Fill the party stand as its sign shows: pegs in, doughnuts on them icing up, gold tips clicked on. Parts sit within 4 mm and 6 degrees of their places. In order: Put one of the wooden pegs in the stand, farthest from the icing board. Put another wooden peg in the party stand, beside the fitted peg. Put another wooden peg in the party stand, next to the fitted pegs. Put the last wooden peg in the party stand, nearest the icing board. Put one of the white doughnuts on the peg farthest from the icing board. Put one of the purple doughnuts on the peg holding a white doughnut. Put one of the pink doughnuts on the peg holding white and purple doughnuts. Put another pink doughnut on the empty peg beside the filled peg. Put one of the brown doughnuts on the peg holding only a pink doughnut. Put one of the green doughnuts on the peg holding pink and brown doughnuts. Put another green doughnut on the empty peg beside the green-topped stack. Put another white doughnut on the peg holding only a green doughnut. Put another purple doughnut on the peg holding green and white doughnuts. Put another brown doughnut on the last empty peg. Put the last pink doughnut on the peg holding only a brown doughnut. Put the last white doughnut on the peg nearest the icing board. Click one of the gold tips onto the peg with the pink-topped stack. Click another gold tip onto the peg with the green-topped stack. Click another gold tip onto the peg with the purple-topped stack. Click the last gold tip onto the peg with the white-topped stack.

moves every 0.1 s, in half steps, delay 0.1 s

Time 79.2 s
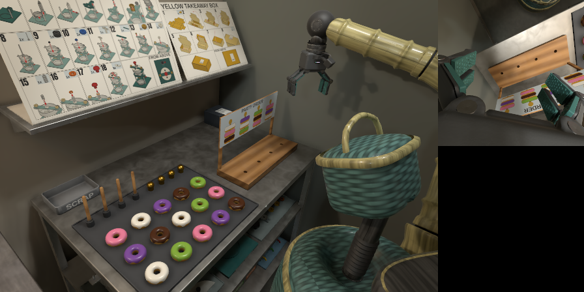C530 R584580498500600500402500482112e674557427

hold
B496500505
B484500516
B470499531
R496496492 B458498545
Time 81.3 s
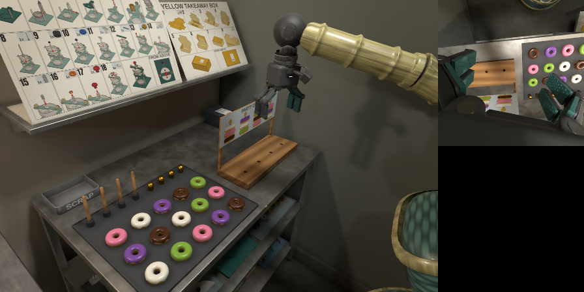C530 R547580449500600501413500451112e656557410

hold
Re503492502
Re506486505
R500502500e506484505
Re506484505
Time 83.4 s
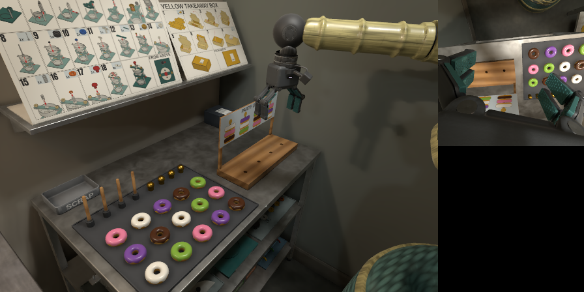C530 R547581449500600501413500451112e663529418

Re506468509
Re503468510
Re503468510
R500498500e503468510
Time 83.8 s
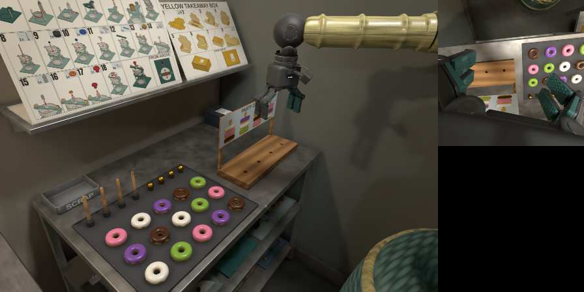C530 R547580449500600501413500451112e664522420

Re503468510
Re502468511
Re502470511
Re501474508
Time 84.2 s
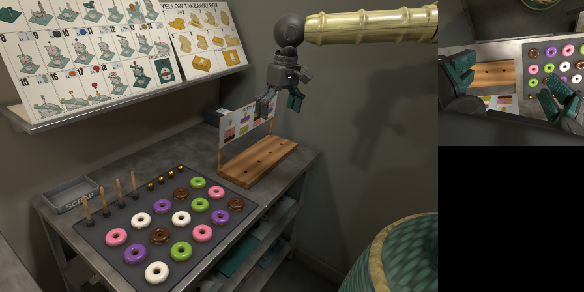C530 R547580449500600501413500451112e664514422

Re501480506
Re501484506
Re499486504
hold
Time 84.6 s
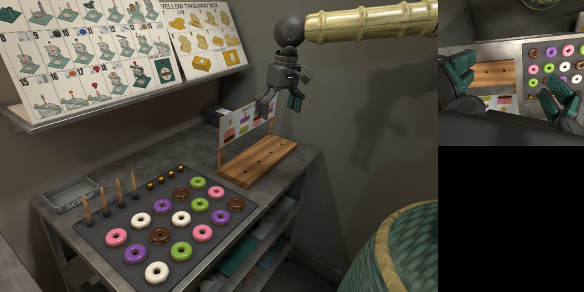C530 R547580449500600501413500451112e664511423

Re500492503
R501496498
hold
hold
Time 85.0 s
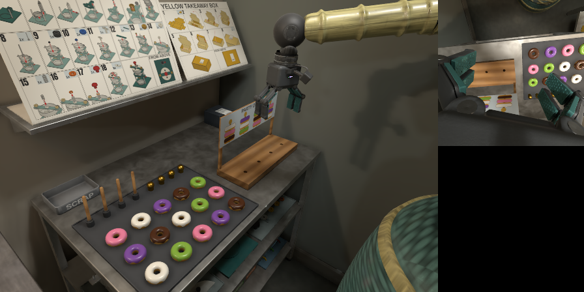C530 R548580449500600501413500451112e664509424

R498500499
hold
hold
R477508498502500501460
R452520495503498502460
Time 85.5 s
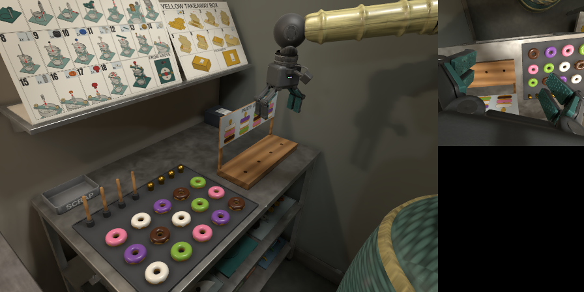C530 R547580449500600501413500451112e664509424

R425532491505494504460e436494513
R408538488508492506460e424496517
R401542488509490509460e416498514
R399544486510490510500e417500509
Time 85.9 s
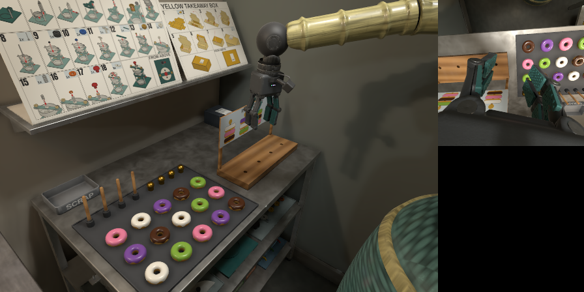C530 R530588447497600505415500447057e646508427

R398544488512488511500e418502508
R398542488512488514500e418504505
R398542488512488514500e420506502
R401542488513486512500e420508499
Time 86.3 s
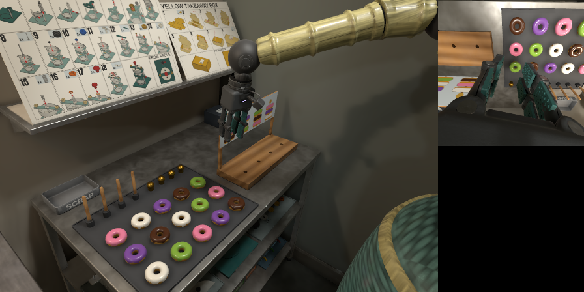C530 R507598445489599513420498440036e627509428

R401542488513486512500e418510498
R398542488512488514500e417512495
R399544486512488514500e416514494
R401542488513486512500e417516489
